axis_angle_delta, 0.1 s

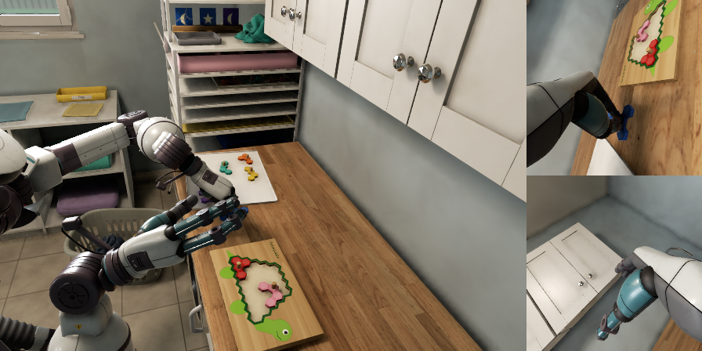R 666 -254 411, 78 60 19, 49 -77 42, 119, tips 21 -14 152, 30 130 154, 6 130 155. L 731 153 96, 31 32 -89, -80 59 -7, 0, tips 21 -43 153, 24 -71 155, 9 -55 79. Camera 653 -773 803, 17 83 -53, 98 -17 5

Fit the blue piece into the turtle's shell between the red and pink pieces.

right position: 0.0 0.0 0.0; rotation: -0.11 -0.38 0.92 0.1; thumb: 0.0 0.0 0.0; index: 0.0 0.0 0.0
left position: 1.2 -6.7 -0.1; rotation: -0.07 -0.02 -1.00 7.0; gripper: 0.1; thumb: 0.1 -0.9 -0.3; index: 0.1 0.9 -0.3; middle: 0.0 0.0 0.0
